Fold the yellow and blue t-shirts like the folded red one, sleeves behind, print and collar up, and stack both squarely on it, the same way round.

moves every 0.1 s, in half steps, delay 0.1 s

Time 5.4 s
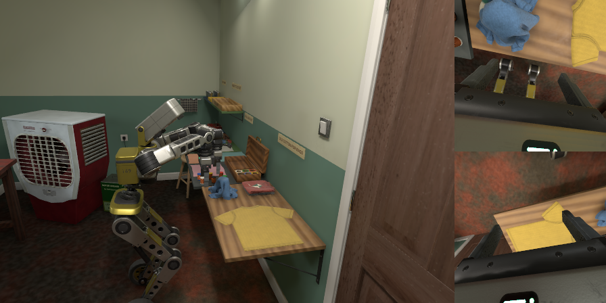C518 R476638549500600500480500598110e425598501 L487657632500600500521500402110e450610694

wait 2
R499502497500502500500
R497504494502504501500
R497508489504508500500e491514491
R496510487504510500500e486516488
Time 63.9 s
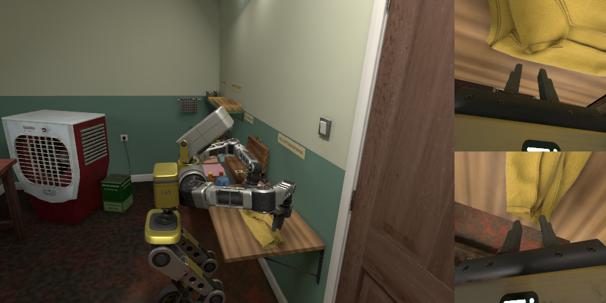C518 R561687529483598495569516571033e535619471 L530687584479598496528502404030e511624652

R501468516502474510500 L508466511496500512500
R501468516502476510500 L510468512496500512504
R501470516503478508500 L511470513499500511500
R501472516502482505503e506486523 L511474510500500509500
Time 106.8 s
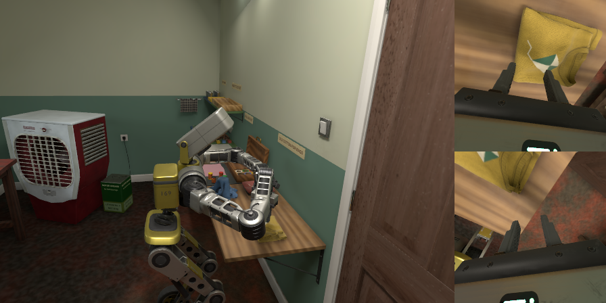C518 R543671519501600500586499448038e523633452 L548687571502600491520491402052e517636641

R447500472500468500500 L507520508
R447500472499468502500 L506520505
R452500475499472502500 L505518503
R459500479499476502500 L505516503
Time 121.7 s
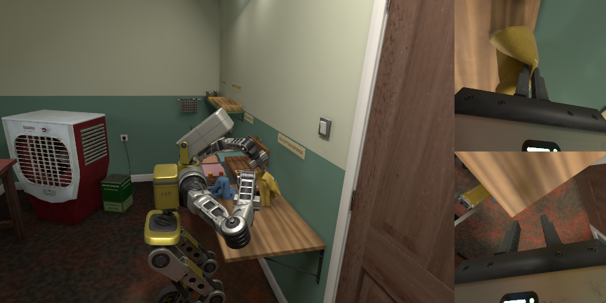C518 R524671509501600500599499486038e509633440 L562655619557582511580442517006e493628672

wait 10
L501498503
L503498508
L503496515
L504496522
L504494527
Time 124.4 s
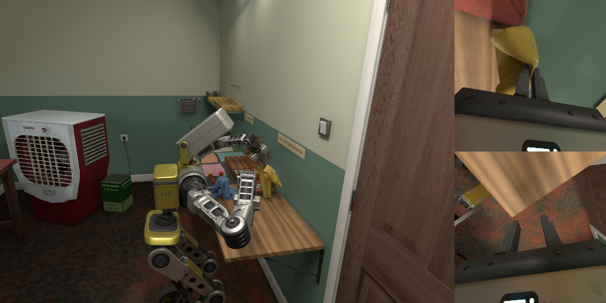C518 R524671509501600500599499486038e509633440 L566652640558580513579441517006e483629678

L509498531
L508498529499500497500
L507498531
L507498531501498498500
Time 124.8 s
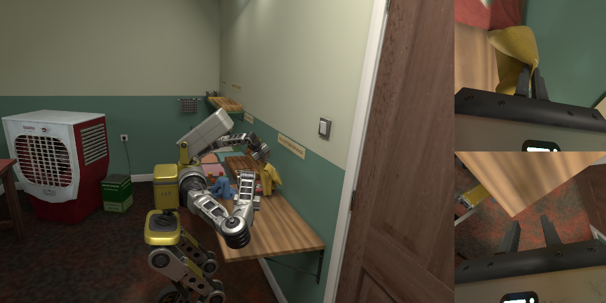C518 R524671509501600500599499486038e509633440 L568651647559580513578439518006e479630680

L508498529
L509500531501500498500
L509500531
L508500533
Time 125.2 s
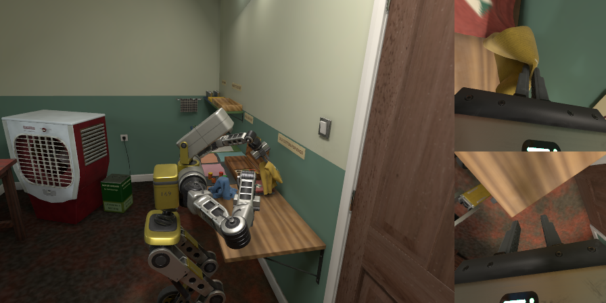C518 R524671509501600500599499486038e509633440 L570651653560579514577439518006e478630680

L509500534501498498500
L510500537
L510500537501500498500
L506500523
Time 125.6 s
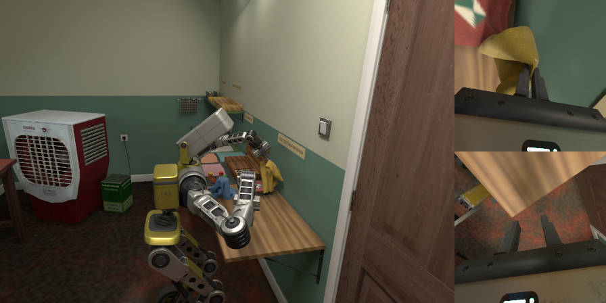C518 R524671509501600500599499486038e509633440 L572651661560578515576438518006e476631681

hold
hold
hold
hold
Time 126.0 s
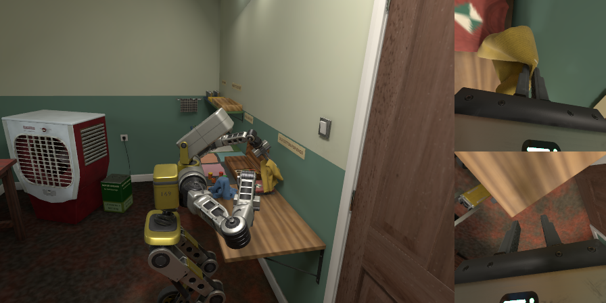C518 R524671509501600500599499486038e509633440 L573651663561578515576438518006e476631681

Re497492496 L505500516e494494503
L509502531499500497500e491496504
L509504539e492498503
L509506534
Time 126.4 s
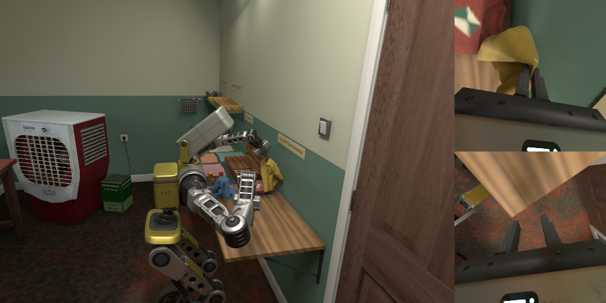C518 R524671509501600500599499486038e509632440 L574652668561578515576437518006e475630682

L509502530501500498500
L505502525
L503504520501500498500
L504506513
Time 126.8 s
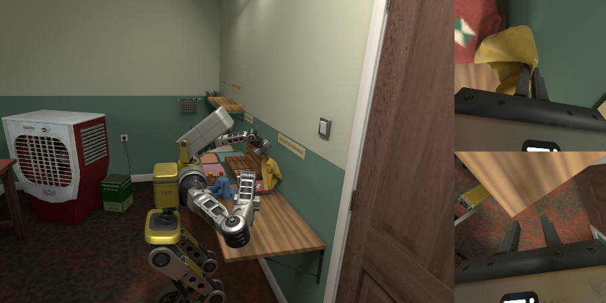C518 R524671509501600500599499486038e509632440 L575652673562577515575437517006e474630682

L503514508
L501522503
L500528500
L498532499
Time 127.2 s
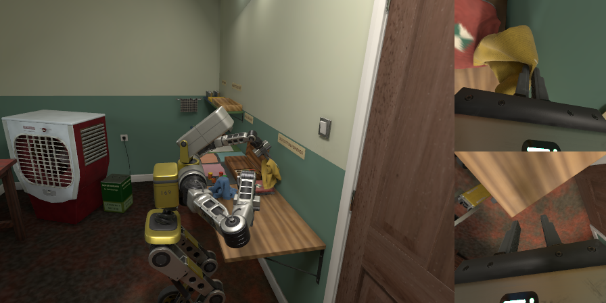C518 R524671509501600500599499486038e509632440 L576656675562577515575436517006e473632682

L494532499
L490528497
L486524497
L480524494
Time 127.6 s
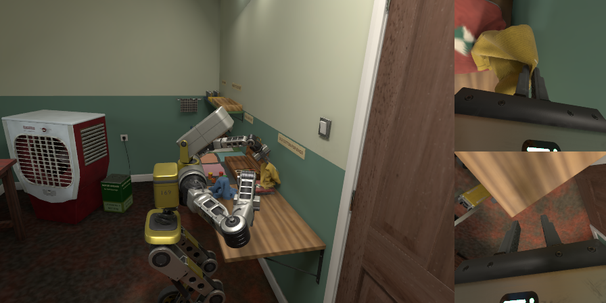C518 R524671509501600500599499486038e509632440 L574662675562577515575436517006e471634683

L476522494
L474522493
L476522494
L478522495
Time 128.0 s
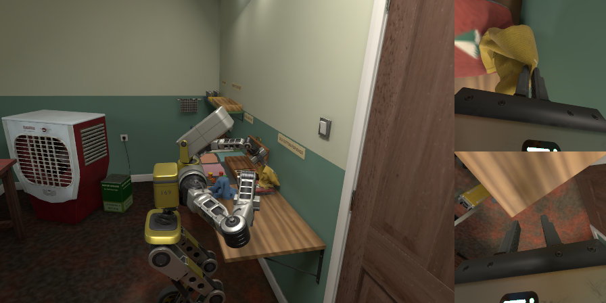C518 R524671509501600500599499486038e509632440 L570667674562577515575436517006e467635684

L478522495
L478524495
L479522496
L479522496
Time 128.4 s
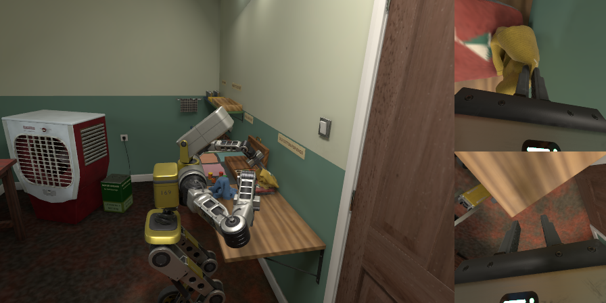C518 R524671509501600500599499486038e509632440 L564672673562577515575436517006e461636686

L480520494
L483518498
L488512498
L492508498
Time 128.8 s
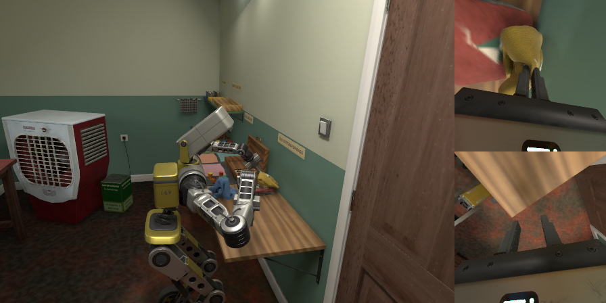C518 R524671509501600500599499486038e509632440 L561676672562577515575436517006e458636686

hold
hold
hold
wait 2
L496502498
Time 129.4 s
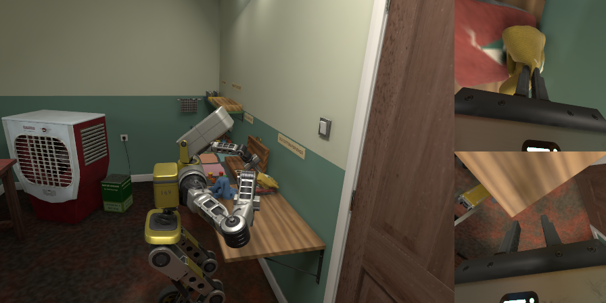C518 R524671509501600500599499486038e509632440 L560677672562577515575436517006e457636686

L494504499
L489508499
L484512496
L480516494
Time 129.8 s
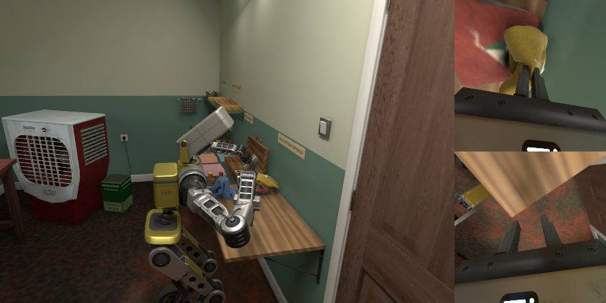C518 R524671509501600500599499486038e509632440 L558678671562577515575436517006e456636686

L479516496
L479518496498500499500
L479520496
L479520496
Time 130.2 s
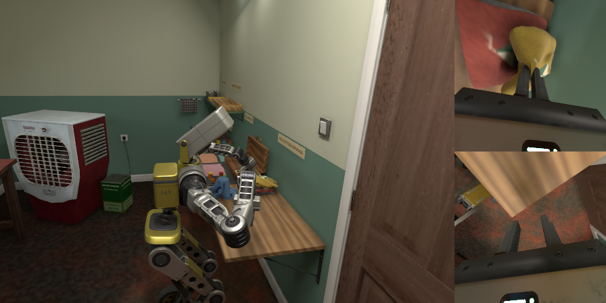C518 R524671509501600500599499486038e509632440 L554682670563577515575436518006e452636687

L479518496
L479520496
L482520495499498502500
L482522495
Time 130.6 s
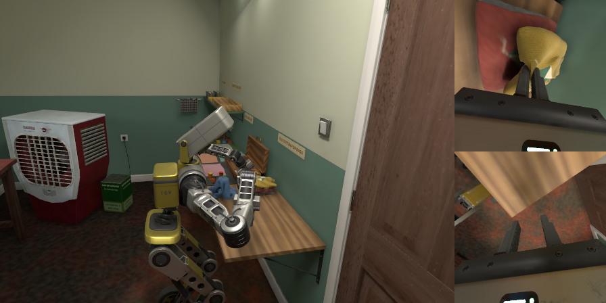C518 R524671509501600500599499486038e509632440 L549686669563577514575436518006e448636687

L482522495499500502500
L482522495499500502500
L482522495500500504500
L486522497
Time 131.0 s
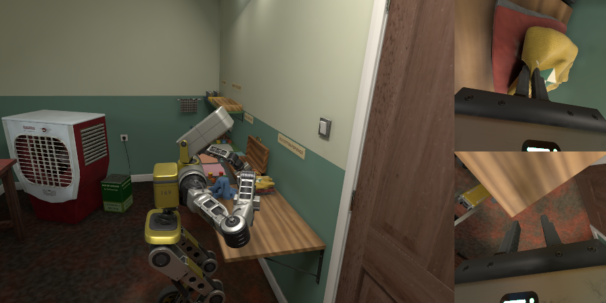C518 R524671509501600500599499486038e509632440 L545692668561578514576438518006e446636687

L488518498
L490514497
L494510499
hold
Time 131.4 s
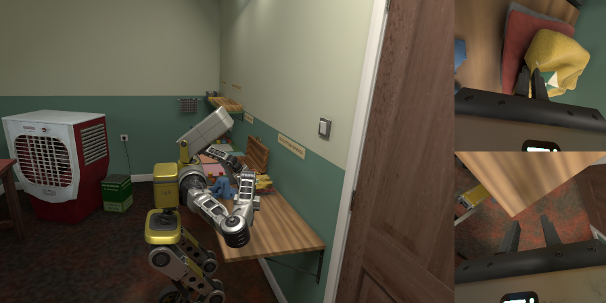C518 R524671509501600500599499486038e509632440 L543694668560578515576438518007e445636687

L498502499499500502500
L498502499
hold
hold
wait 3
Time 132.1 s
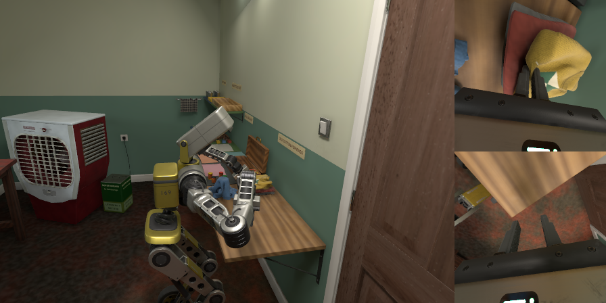C518 R524671509501600500599499486038e509632440 L543695668560579514576438518007e445636687

hold
L504496500
L508488502500500500500
L514480503
L520474506501500498500
L524466506
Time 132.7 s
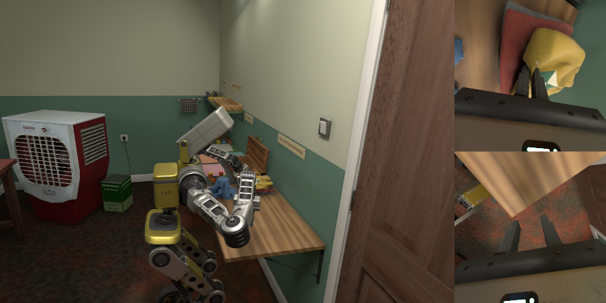C518 R524671509501600500599499486038e509632440 L545693668560579514576438518006e446636687

L526458507499500497500
L525456504500500496500
L524456506
L522456505501500498500
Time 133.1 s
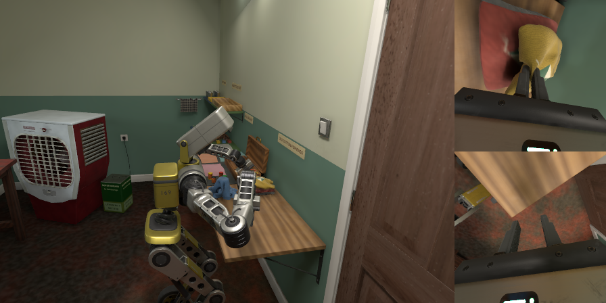C518 R524671509501600500599499486038e509632440 L550684669562577514575437518006e449636687

L521454504
L519450503
L517444502e518490500
L517442502e518488500
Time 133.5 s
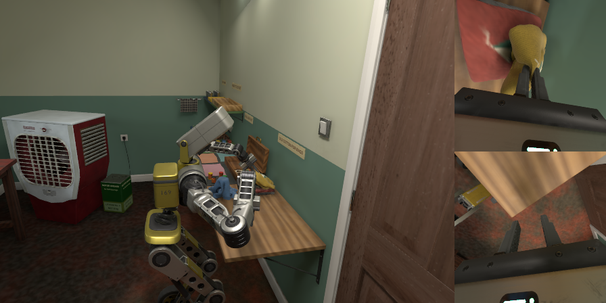C518 R524671509501600500599499486038e509632440 L554674670562577515575436518006e452635687

L516440499e521488499
L514442498
L514442498
L514448498
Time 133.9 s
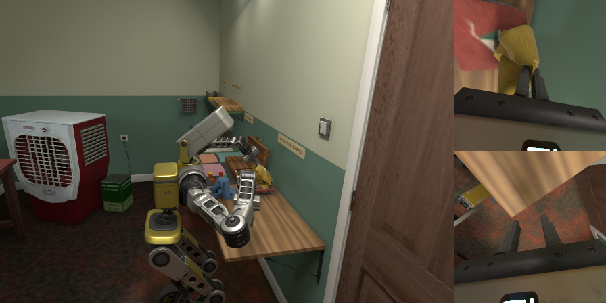C518 R524671509501600500599499486038e509632440 L558660670562577515575436518006e458632686

L515454497
L517462498
L516472495
L517484493
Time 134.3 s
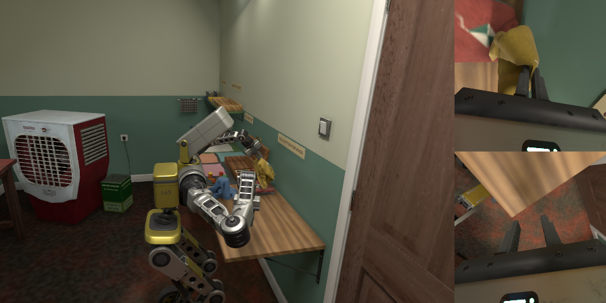C518 R524671509501600500599499486038e509632440 L561651669562577515575436518006e464631685

L518494491
L522498484
L524500476500502500500
L526500466499502502500
